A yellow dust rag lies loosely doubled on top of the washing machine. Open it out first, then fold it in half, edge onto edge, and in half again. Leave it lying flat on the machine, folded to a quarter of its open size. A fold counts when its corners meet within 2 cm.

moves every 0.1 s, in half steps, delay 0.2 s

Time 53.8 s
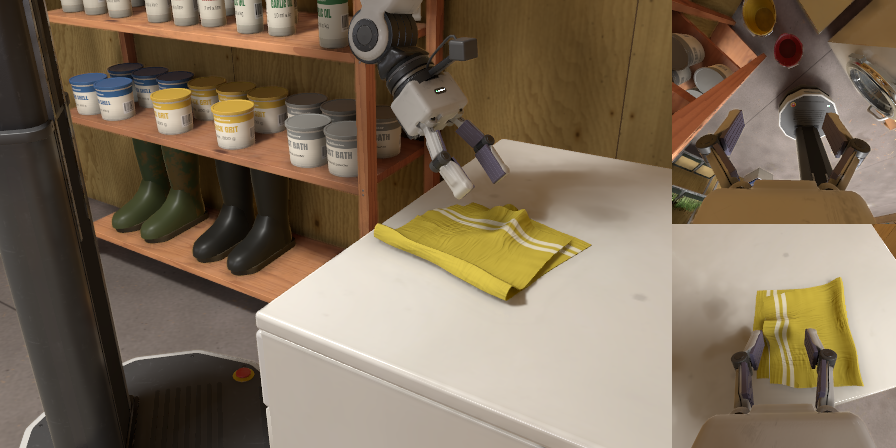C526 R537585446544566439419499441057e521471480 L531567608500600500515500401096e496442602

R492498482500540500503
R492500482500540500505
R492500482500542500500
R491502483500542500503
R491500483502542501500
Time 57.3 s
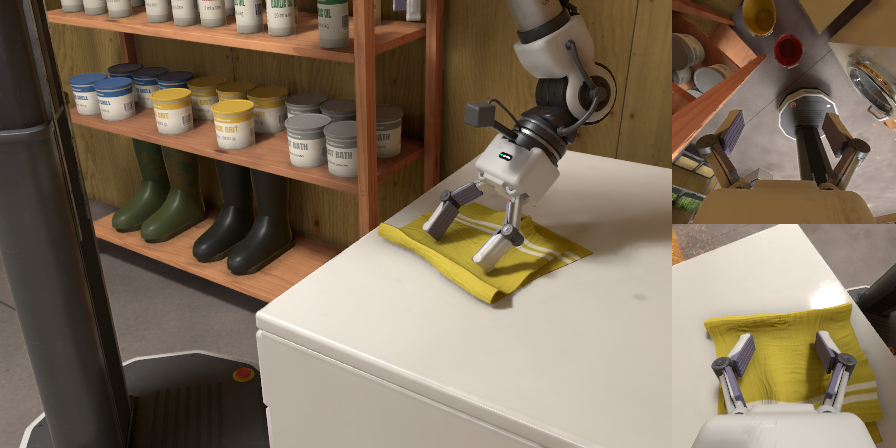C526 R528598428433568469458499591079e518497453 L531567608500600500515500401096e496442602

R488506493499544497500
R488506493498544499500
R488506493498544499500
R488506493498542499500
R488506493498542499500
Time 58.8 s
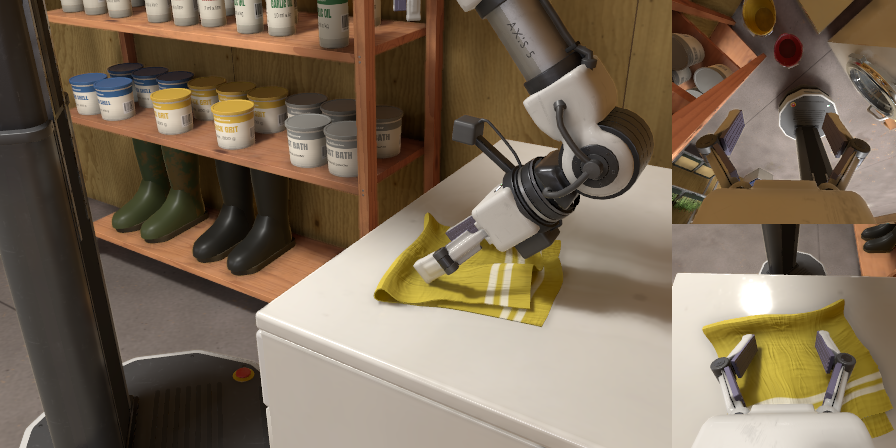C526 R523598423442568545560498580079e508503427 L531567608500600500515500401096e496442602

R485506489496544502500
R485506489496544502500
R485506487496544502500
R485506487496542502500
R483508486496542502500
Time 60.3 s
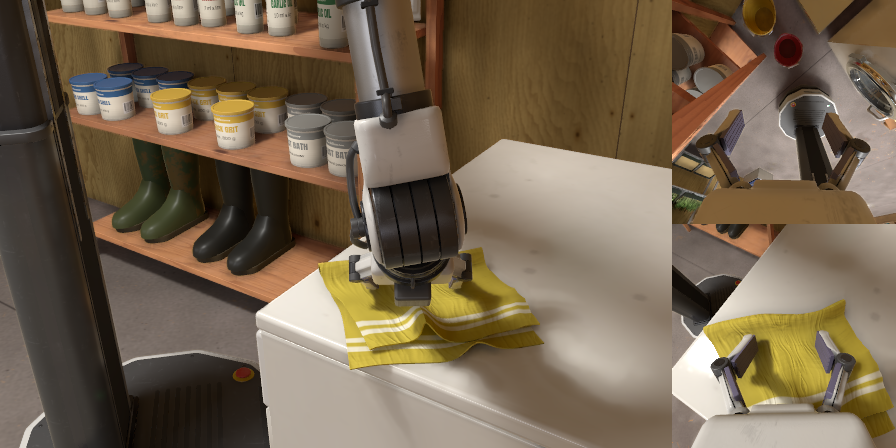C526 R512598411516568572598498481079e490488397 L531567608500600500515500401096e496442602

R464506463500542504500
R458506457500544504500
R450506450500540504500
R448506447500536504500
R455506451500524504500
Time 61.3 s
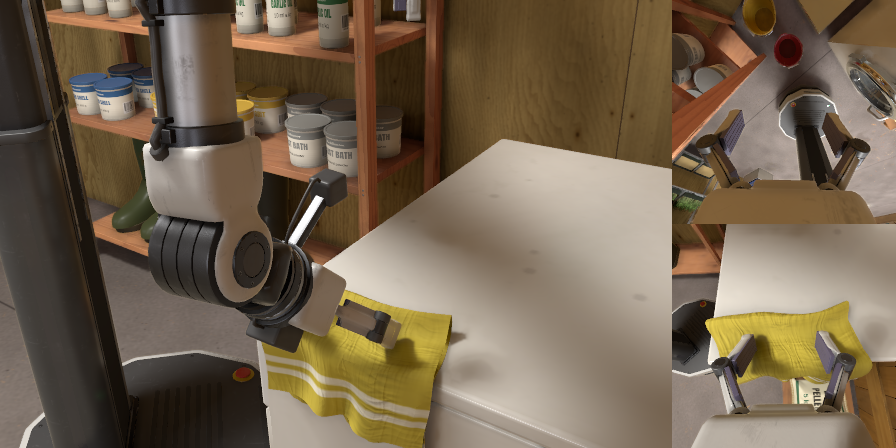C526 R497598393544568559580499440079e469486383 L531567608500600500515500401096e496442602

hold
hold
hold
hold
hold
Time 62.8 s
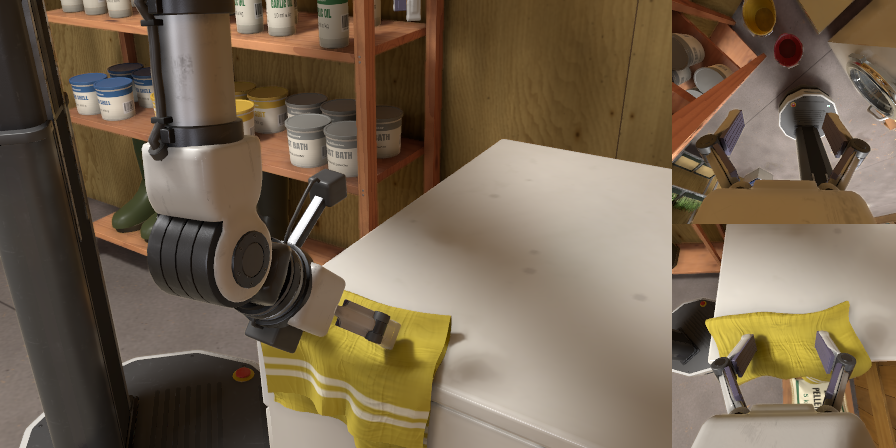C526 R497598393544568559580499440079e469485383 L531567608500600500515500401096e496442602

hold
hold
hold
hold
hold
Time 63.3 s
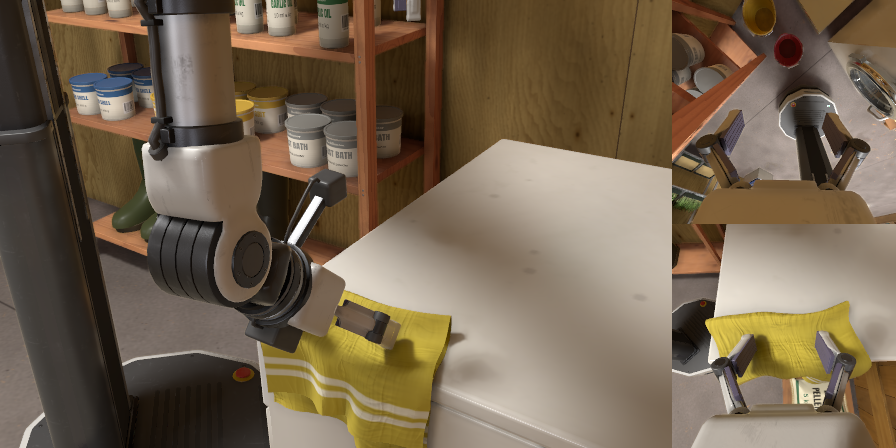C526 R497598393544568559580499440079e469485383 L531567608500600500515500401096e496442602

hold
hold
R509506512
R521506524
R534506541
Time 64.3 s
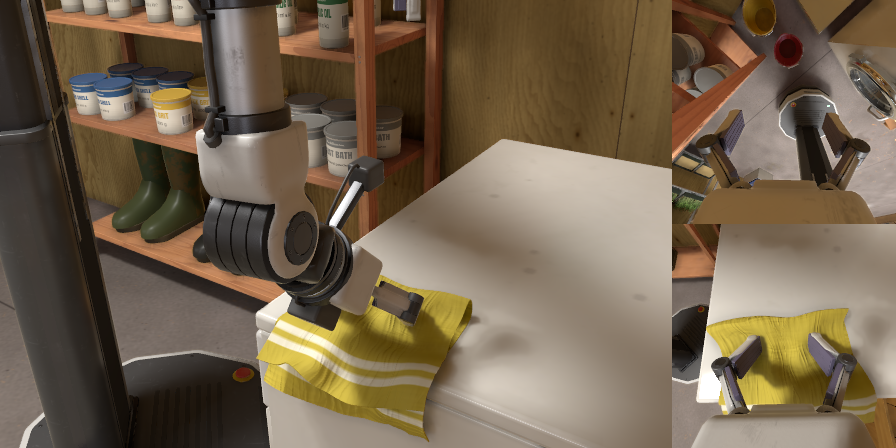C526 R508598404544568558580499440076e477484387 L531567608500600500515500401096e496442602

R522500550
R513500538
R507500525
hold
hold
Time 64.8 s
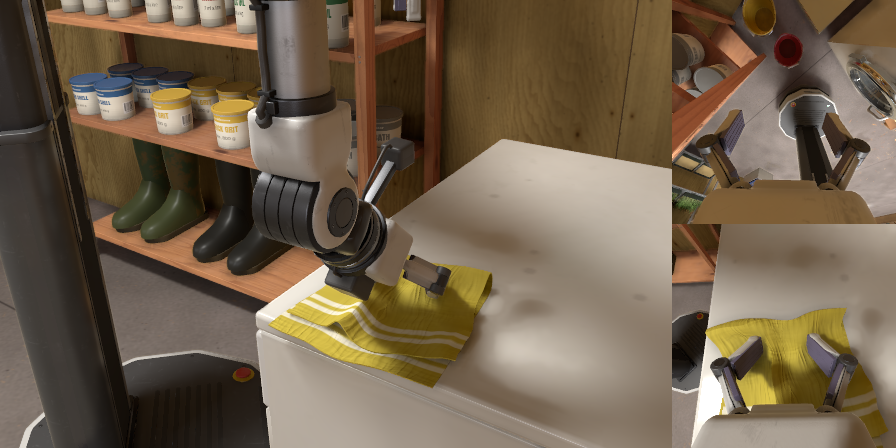C526 R514598414544568558580499440075e483483391 L531567607500600500515500401096e496442602

hold
R498502508500492500500
R498502508500484500500
R498500508499474502500
R496500507499468502500
R496502507500462500500
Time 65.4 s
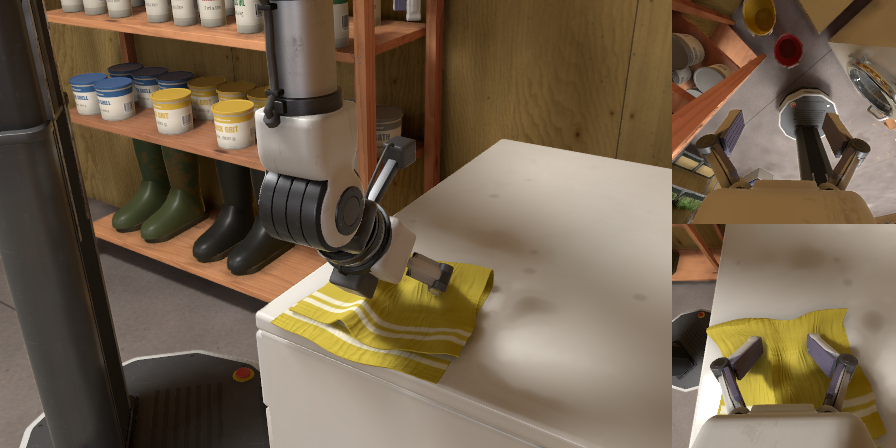C526 R514598415541568561584499445075e485484392 L531567607500600500515500401096e496442602

R493502508502460501500
R493502508500458500500
R494502506499458502500
R494502506499456502500
R494502503499456502500
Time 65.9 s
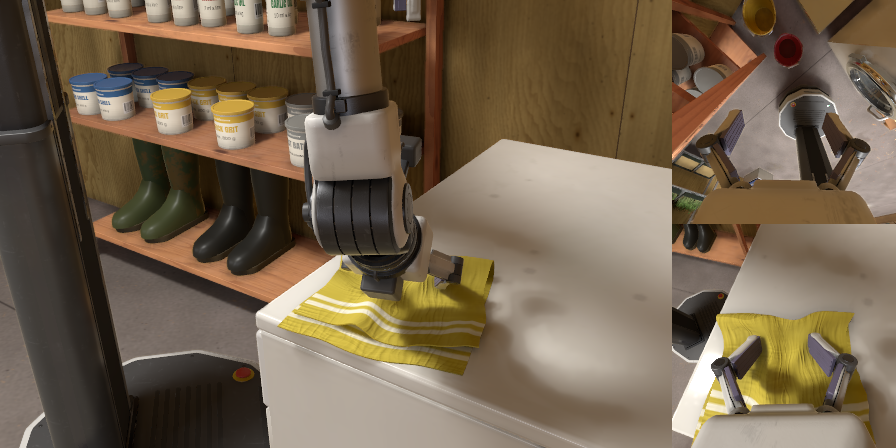C526 R513598415520568571597499474076e490486397 L531567607500600500515500401096e496442602

R494502503500456500500
R492502502500458500500
R491502504500458500500
R489502503500456500500
R487502502500456500500
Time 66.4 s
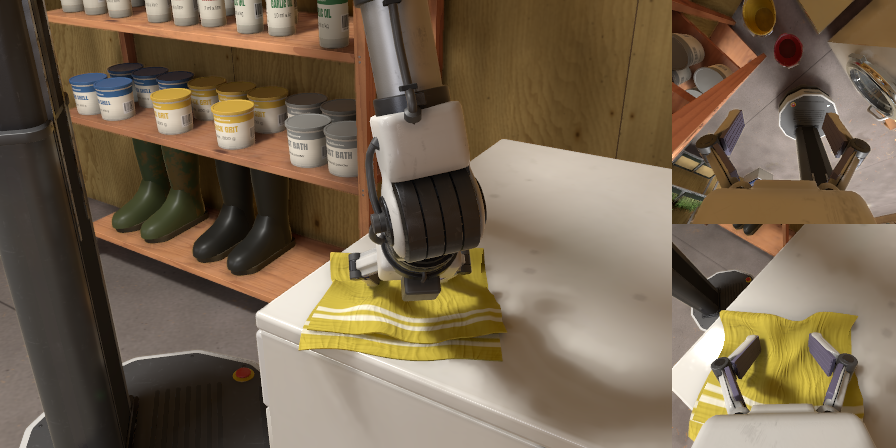C526 R513598415494568573600500509076e496491404 L531567607500600500515500401096e496442602

R487502499498458499500
R485504498498458499500
R485504498499456502500
R485502498499456502500
R485502498499458502500
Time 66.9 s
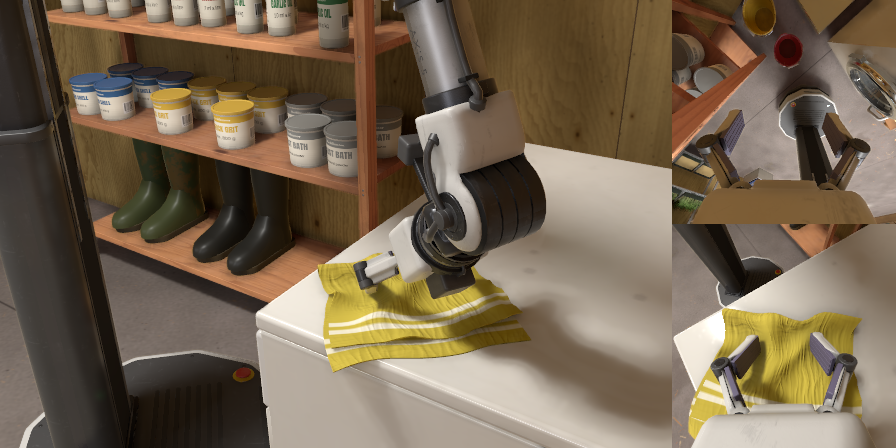C526 R511598415469568566590499543077e500494410 L531567607500600500515500401096e496442602

R483502497500458500500
R484502495500456500500
R484502495497456501500
R485502494497456501500
R484502491499456502500
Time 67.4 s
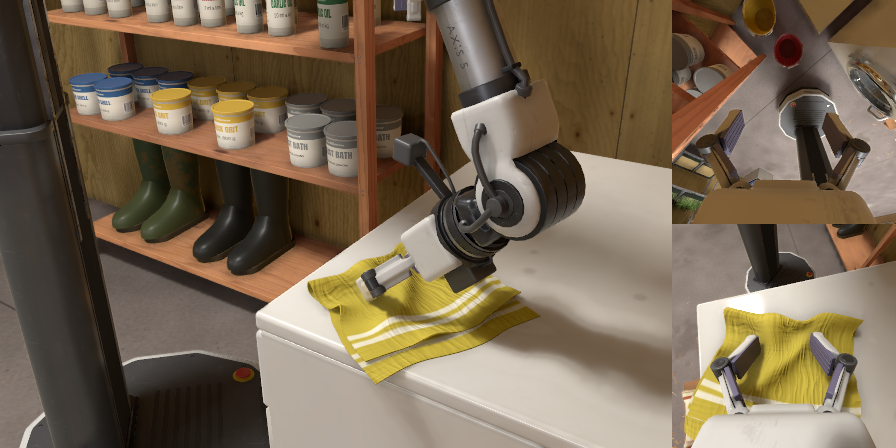C526 R508598414448568552570499572077e504495416 L531567607500600500515500401096e496442602

R485502489499458502500
R486504488500456500500
R486504485498456499500
R486502485498456499500
R486502485497458501500
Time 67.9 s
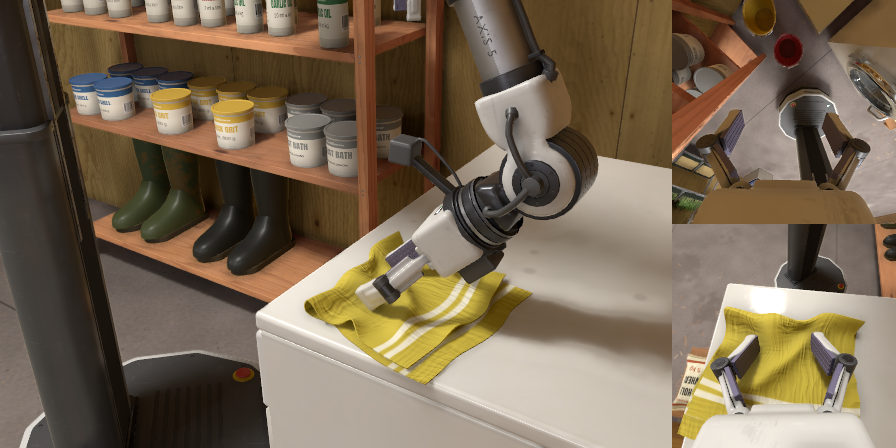C526 R505598411433568531541499591077e507495421 L531567607500600500515500401096e496442602

R487502483497458501500
R485502482497458501500
R487502483500456500500
R487502483500456500500
R488502481498456499500
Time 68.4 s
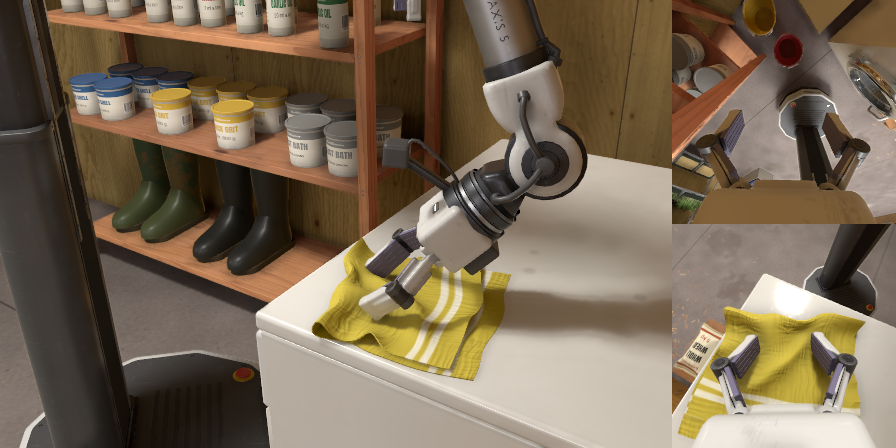C526 R503598407427568506507499600077e510492425 L531567607500600500515500401096e496442602

R487502479498456499500
R487504479498456499500
R487504479500458500500
R489502480500458500500
R488502477498458499500
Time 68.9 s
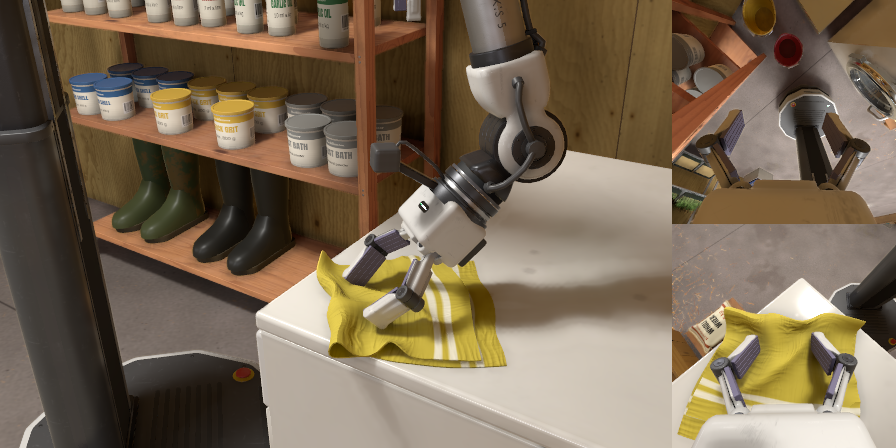C526 R500598402430568480472499596077e512488428 L531567607500600500515500401096e496442602

R488502477498456499500
R489502480498458499500
R489502482500460500500
R489502482500462500500
R491502483500464500500
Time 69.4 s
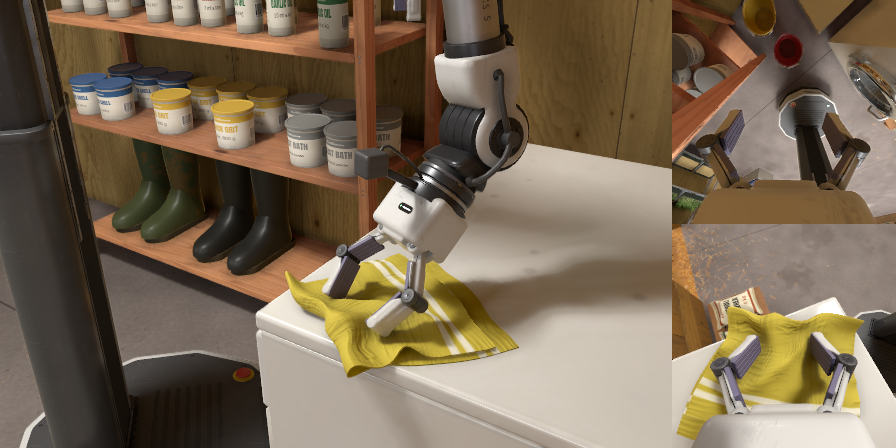C526 R498598397441568457441500581077e513484428 L531567607500600500515500401096e496442602

R492502486500466500500
R493502489500472500500
R493502492501480498500
hold
hold
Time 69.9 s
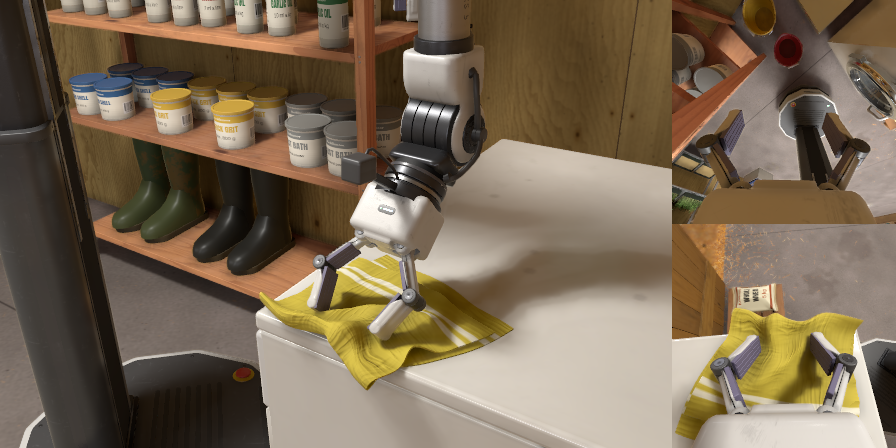C526 R496598393454568443422499562076e513483428 L531567607500600500515500401096e496442602

R498502499500498500500
hold
hold
R499486502500498500507
R503468506500500500505
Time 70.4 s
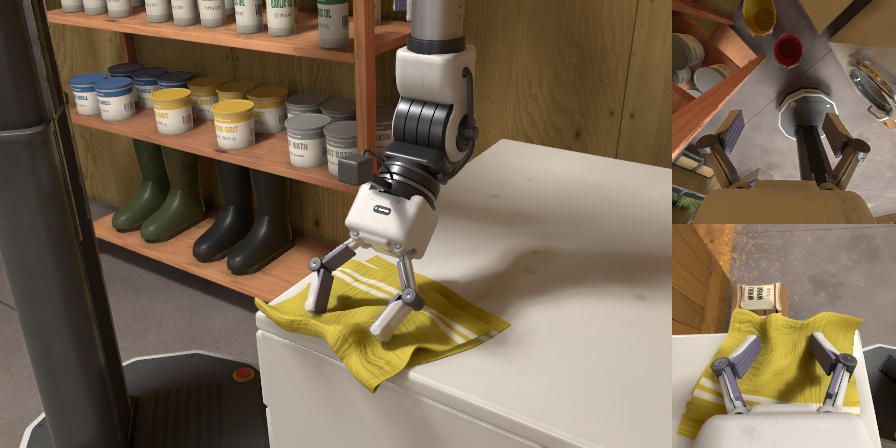C526 R496598393456568442420499560077e513483428 L531567607500600500515500401096e496442602

R518454520500504500500
R535454536500510500507
R553464552498516499500
R564480560498520499500
R564500560500520500500
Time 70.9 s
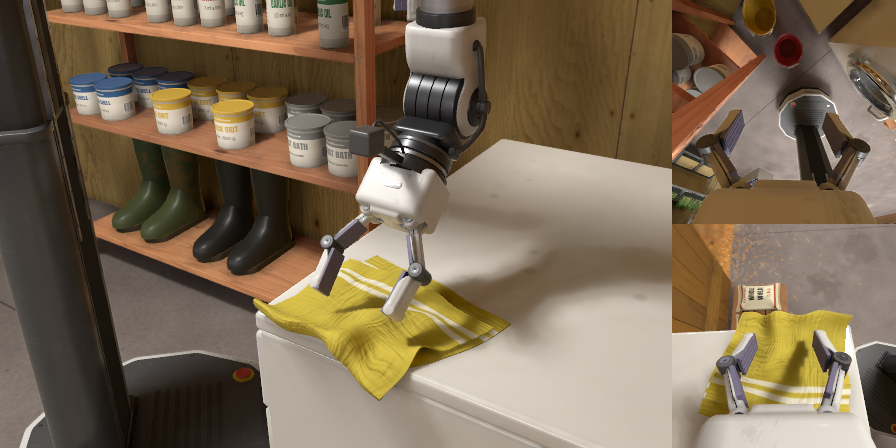C526 R501590397454569444422499563073e514475430 L531567607500600500515500401096e496442602

R558514552500518500500
R544520539500512500500 L497498501
R528518528500508500500
R513510514
R503502506501502498500
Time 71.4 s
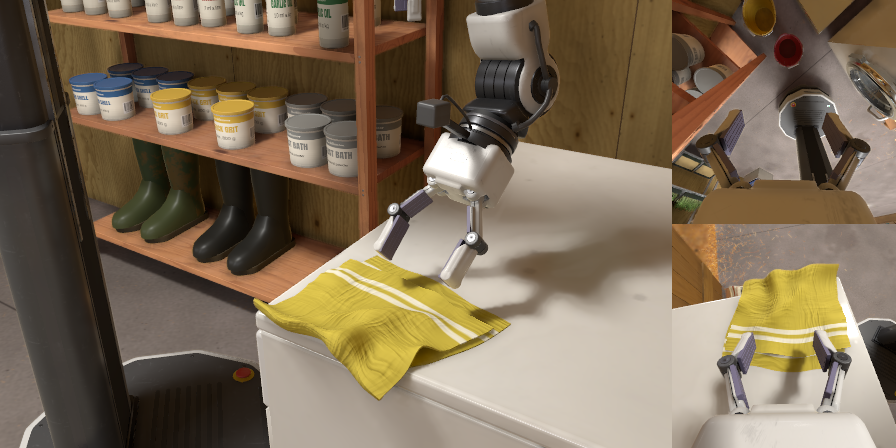C526 R516592410446568450432500573073e519481443 L531567607500600500515500401096e496442602

hold
R496498500
hold
R498502499
R500508500500502500500
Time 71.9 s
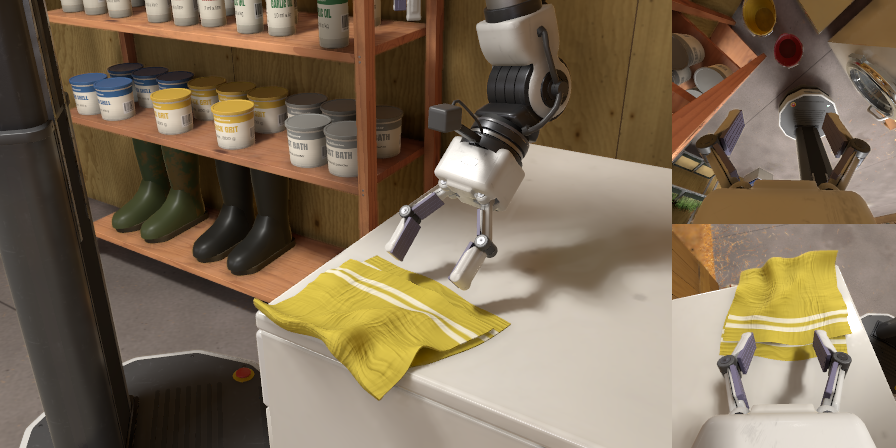C526 R518593411446568451433500574074e519482444 L531567607500600500515500401096e496442602

R500514500500504500500
R499518502500506500500
R500518500500506500500
R500516500500504500500
R499512502
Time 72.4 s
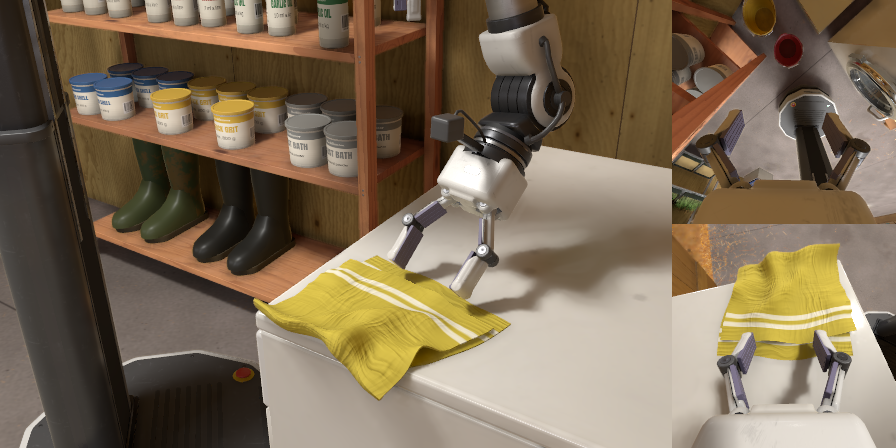C526 R518596411444568453436499576074e518487444 L531567607500600500515500401096e496442602

R499506502501502498497
R497506501503500499507
R497506501502500501500
R497506501502500501490
R497506498502500501490
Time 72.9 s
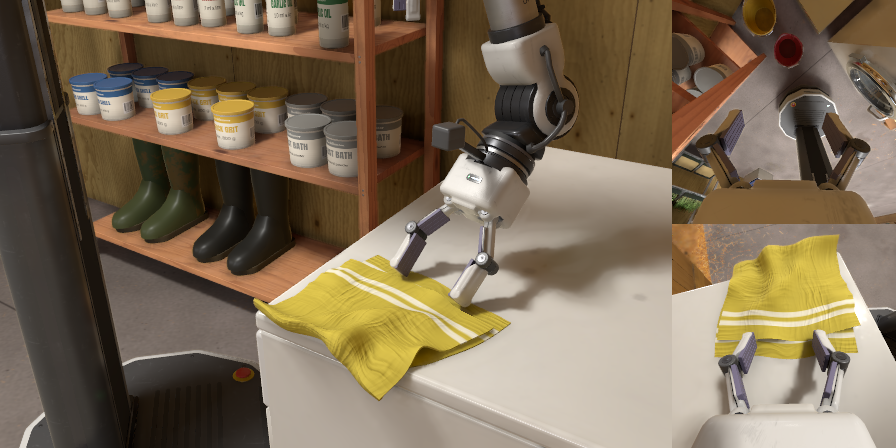C526 R518597411443568454437500578072e518489445 L531567608500600500515500401096e496442602

R496508500503500499505
R494510499502500501508
hold
hold
hold
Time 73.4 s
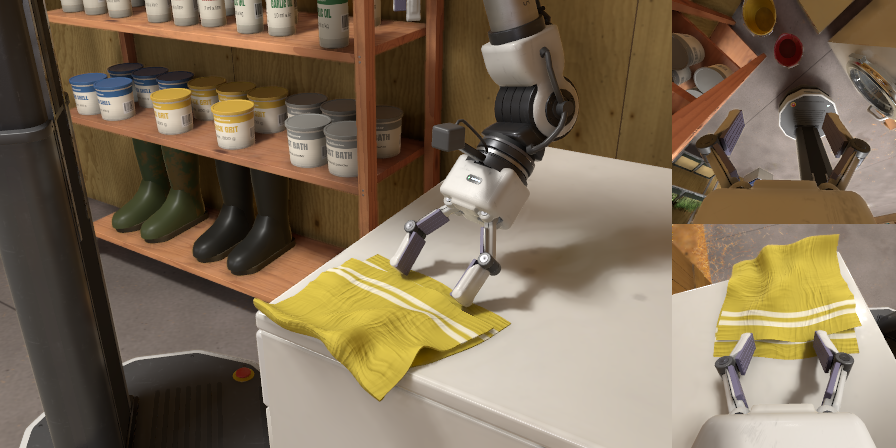C526 R519598411443568453437501578073e518489445 L531567608500600500515500401096e496442602

R484506491504492500500
R471506483504486500500
R454506471502480501500
R442506464502476501500
R436506456503476502500
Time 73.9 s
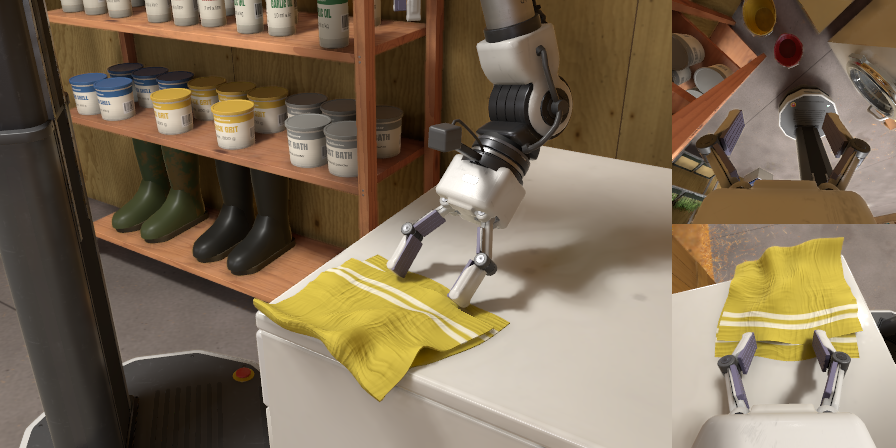C526 R515598408448568449431501572072e518486443 L531567608500600500515500401096e496442602

R433506452503480502500
R437506450502486504500
R443506451501490503500
R452506456501494503500
R461504464
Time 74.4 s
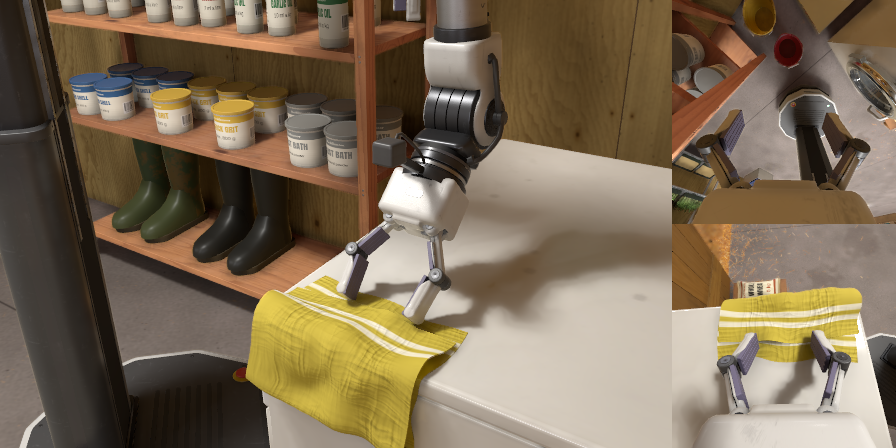C526 R502598399456568442421501561071e515483433 L531567608500600500515500401096e496442602

R475504476
hold
hold
hold
hold
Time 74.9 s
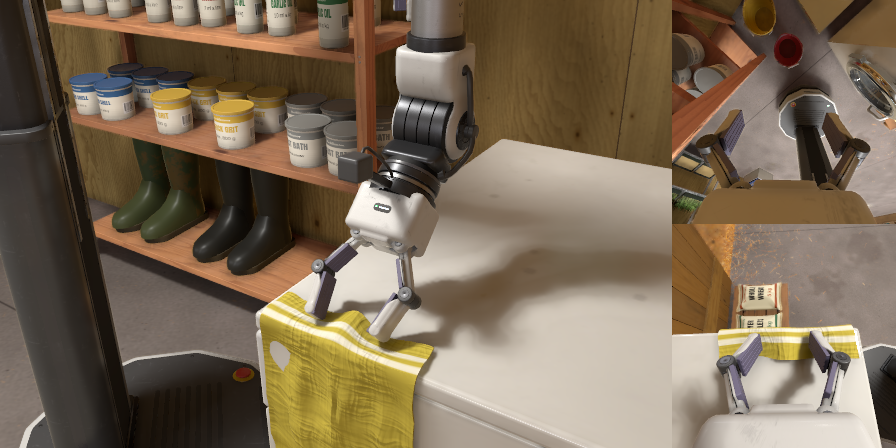C526 R497598393456568441420500560070e513482428 L531567608500600500515500401096e496442602

hold
hold
hold
hold
hold
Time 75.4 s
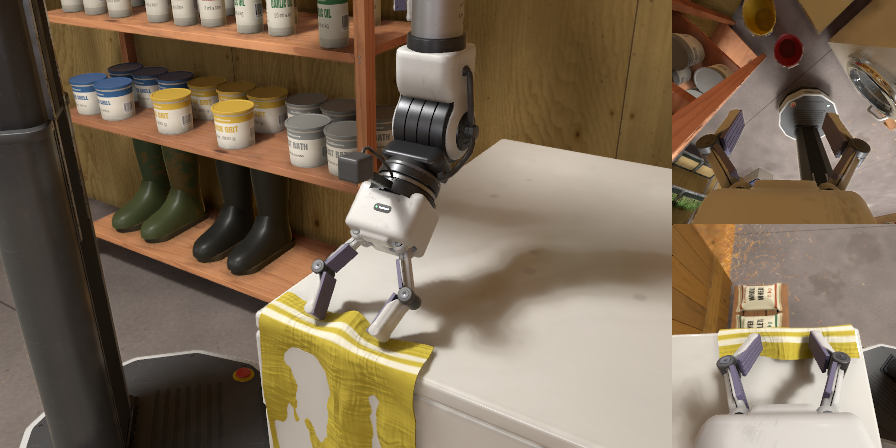C526 R497598393456568441420500560070e513482428 L531567608500600500515500401096e496442602

hold
hold
hold
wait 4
R501504510
R510504522
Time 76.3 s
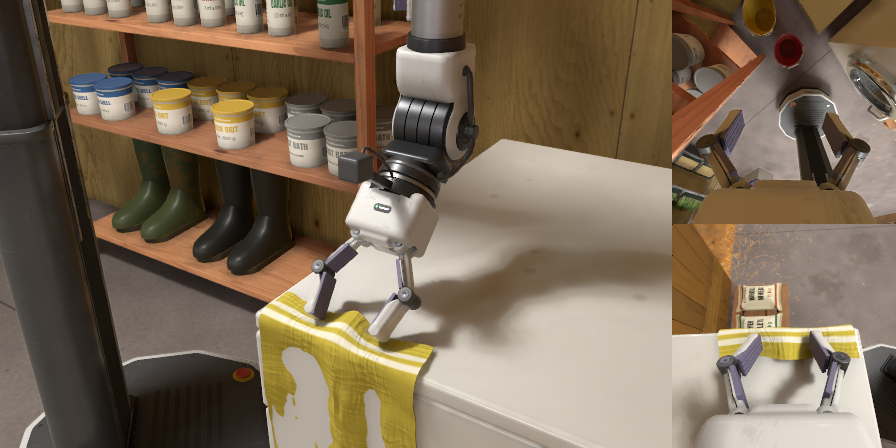C526 R497598393456568441420500560070e513483428 L531567608500600500515500401096e496442602

R525504537
R534504550
R540506558
R542506564
R544506565
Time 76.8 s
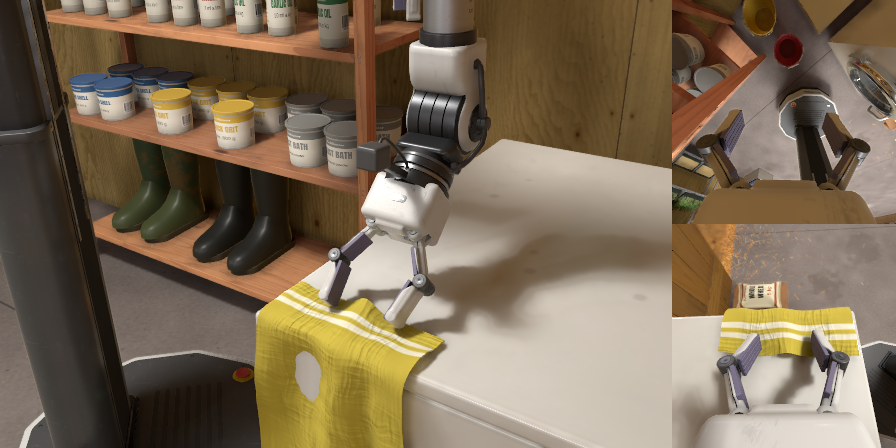C526 R503598402456567441420500560071e517483437 L531567608500600500515500401096e496442602

R545506566503500499503
R545506566
R547508567504500498506
R548508569
R549508570503500499507
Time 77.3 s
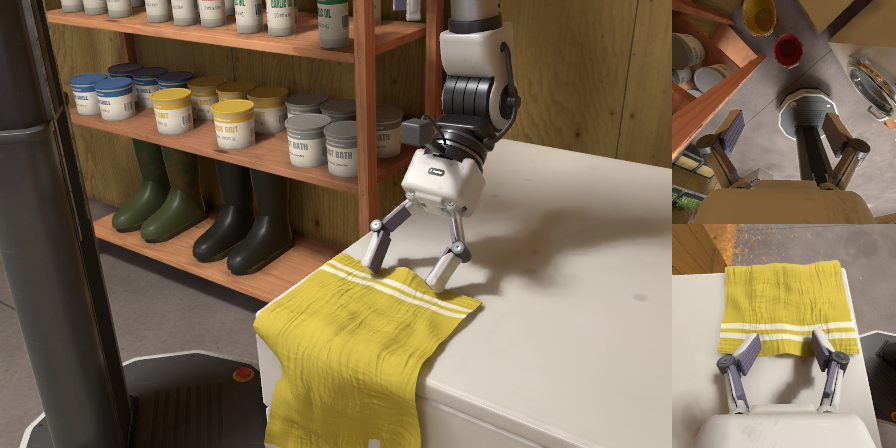C526 R514598417456567441420500560071e520485453 L531567608500600500515500401096e496442602

R549508570
R548506569
R546506568
R544506565
R537506556
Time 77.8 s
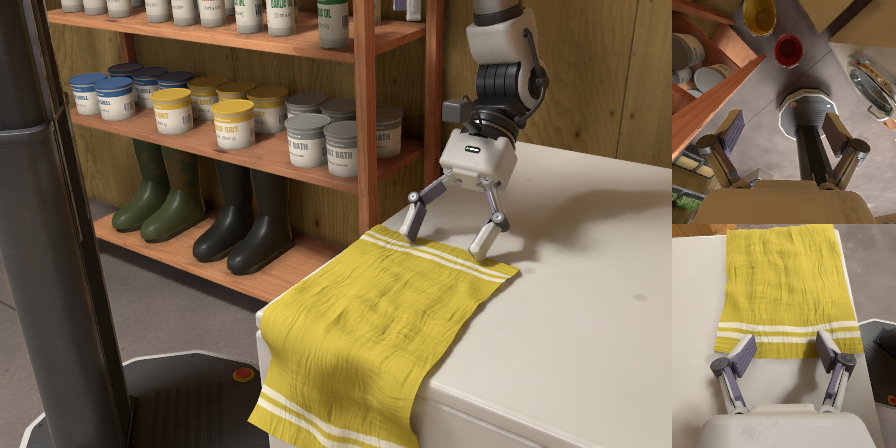C526 R527598434455567441420500560079e521489467 L531567608500600500515500401096e496442602

R531506546
R524506535
R517506526
R508506514
R501506505
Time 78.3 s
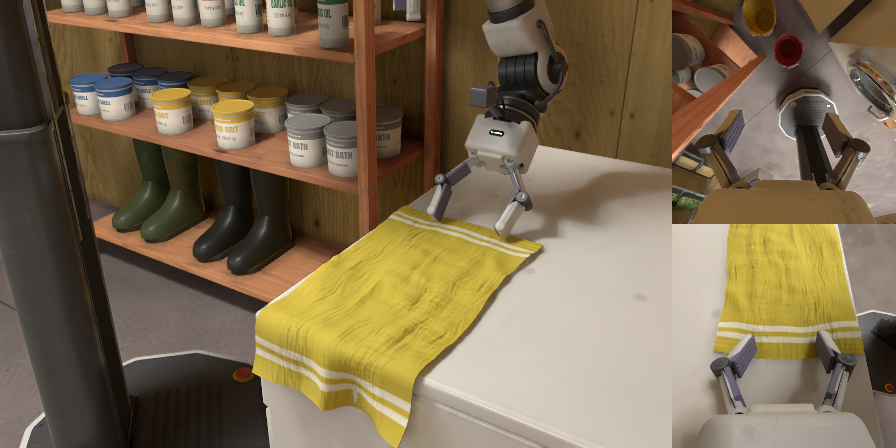C526 R535598445455568441420500560079e520493474 L531567608500600500515500401096e496442602

hold
hold
hold
hold
hold
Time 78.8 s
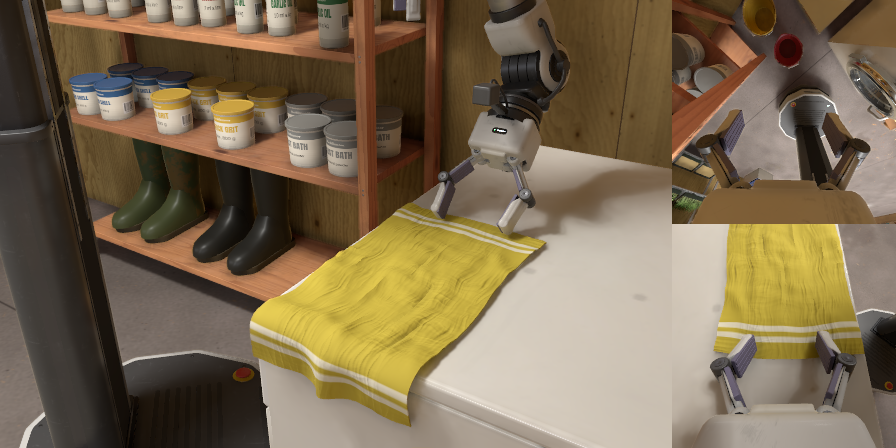C526 R535598446456568441420500560079e520493474 L531567608500600500515500401096e496442602

hold
hold
hold
hold
hold
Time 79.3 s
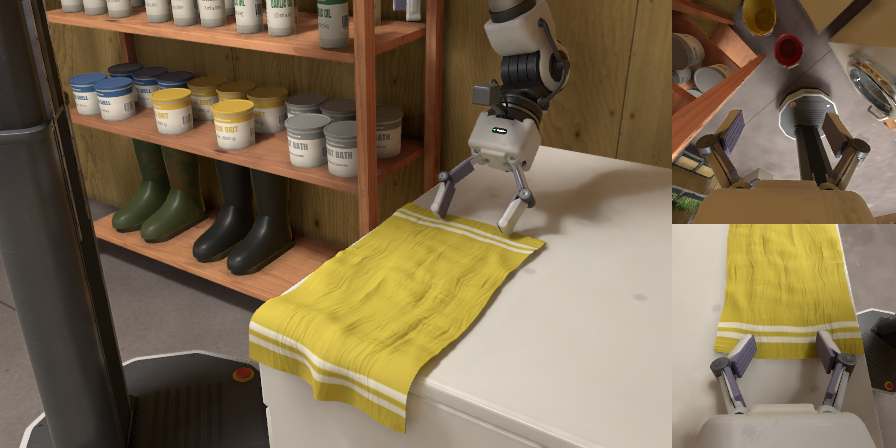C526 R535598446456568441420500560079e520493474 L531567608500600500515500401096e496442602

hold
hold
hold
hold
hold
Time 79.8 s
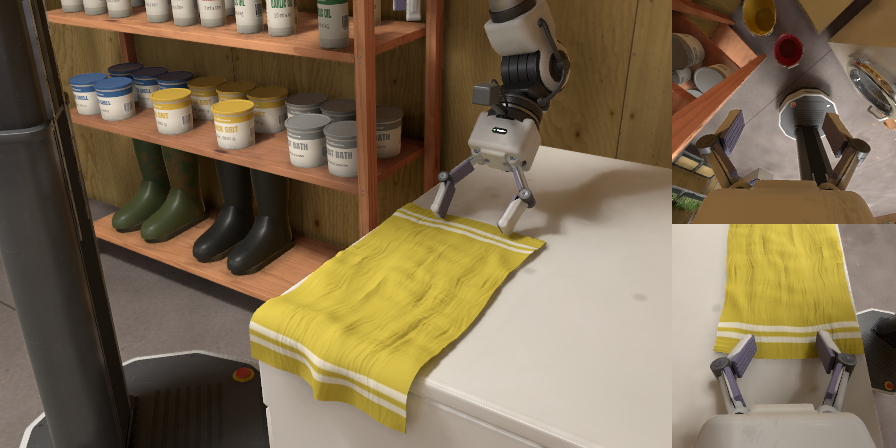C526 R535598446456568441420500560079e520493474 L531567608500600500515500401096e496442602

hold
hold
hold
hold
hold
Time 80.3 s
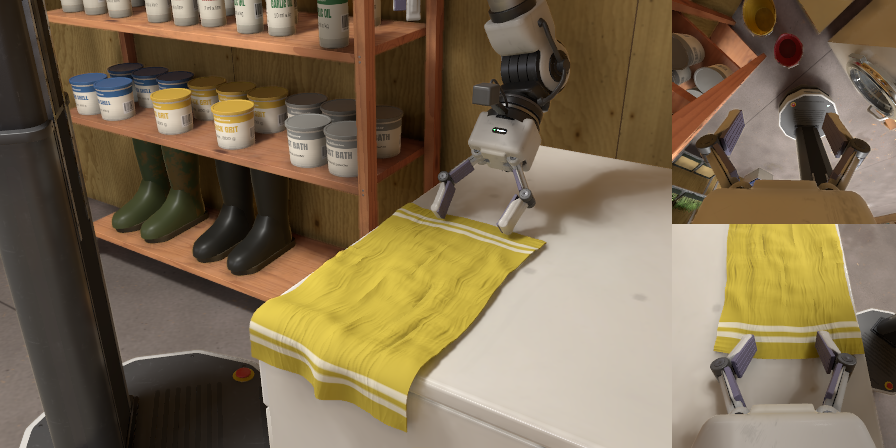C526 R535598446456568441420500560079e520493474 L531567608500600500515500401096e496442602

R506506510501496498497
R513506521501496498495
R519504527502494501500
R517506526
hold
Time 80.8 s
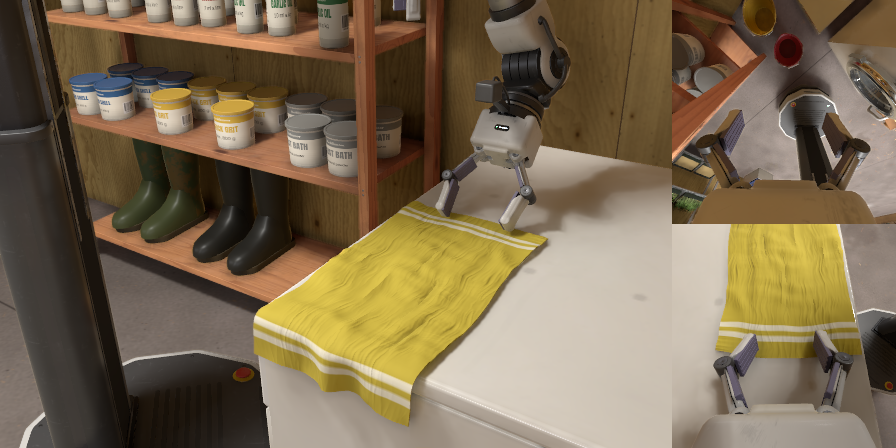C526 R538598449457568440419500558075e519494477 L531567608500600500515500401096e496442602

R502506508501498498500
R497506501
hold
hold
hold
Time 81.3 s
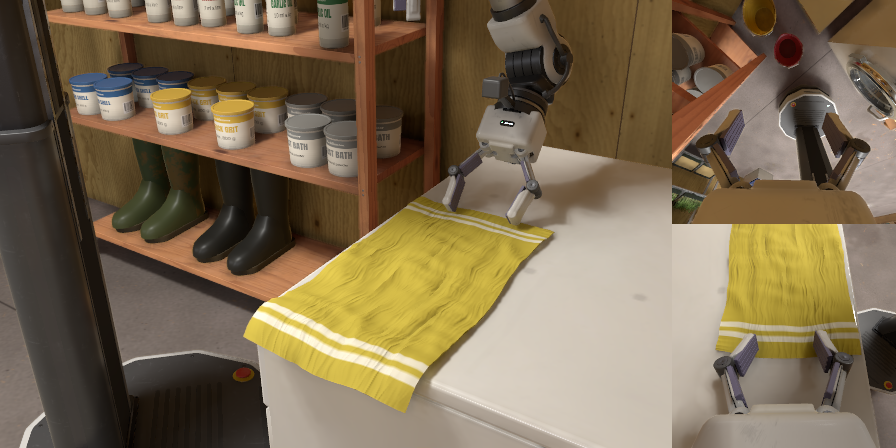C526 R539598451458568440418500557076e519495478 L531567608500600500515500401096e496442602

hold
hold
hold
hold
hold
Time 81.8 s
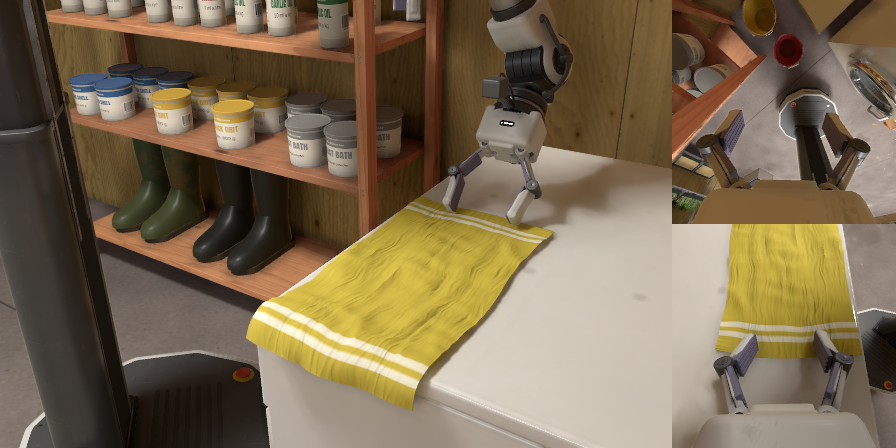C526 R539598451458568440418500557075e519495478 L531567608500600500515500401096e496442602

hold
hold
hold
hold
hold
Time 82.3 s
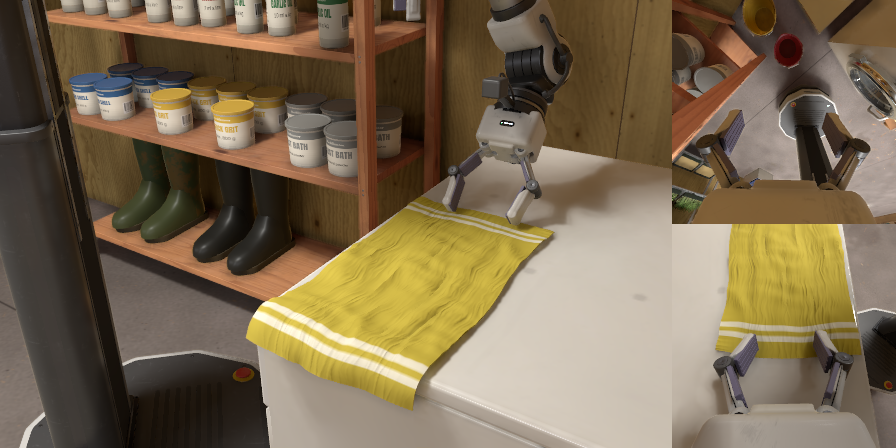C526 R539598451458568440418500557075e519495478 L531567608500600500515500401096e496442602

hold
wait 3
R497492498
R494478494500498500497
R485464487498494499500
R474460478492490498500
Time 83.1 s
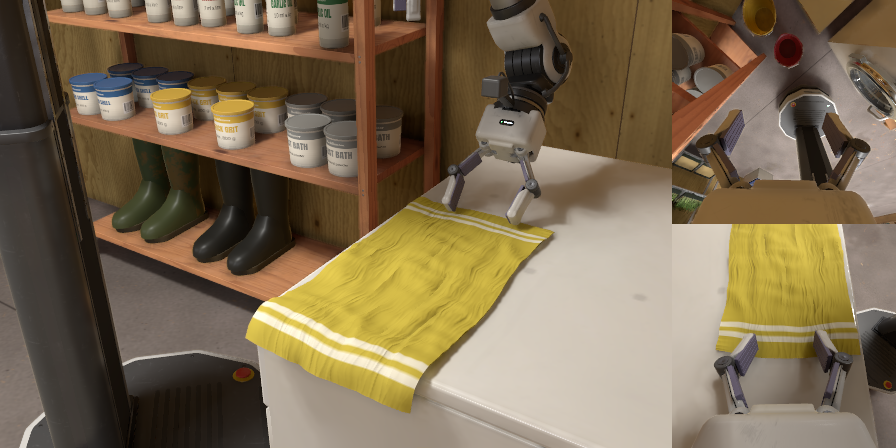C526 R539596451458568440418500557074e519493478 L531567608500600500515500401096e496442602

R462464469484488495500
R459476463476488493500
R458484457470490492500
R455488453466488492497
R447490448465486489500
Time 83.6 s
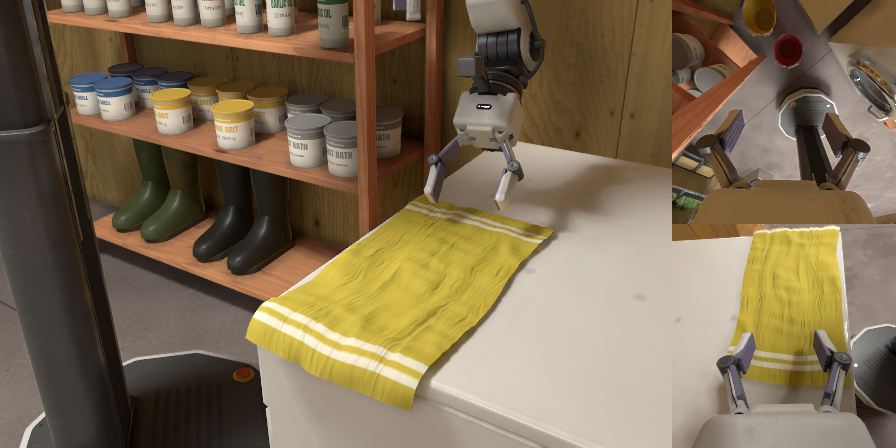C526 R531589443467560427413511548074e520483479 L531567608500600500515500401096e496442602

R442490445467484485500
R437488441469484482500
R434490439472480481500
R434492439475478479500
R432494438479474476500
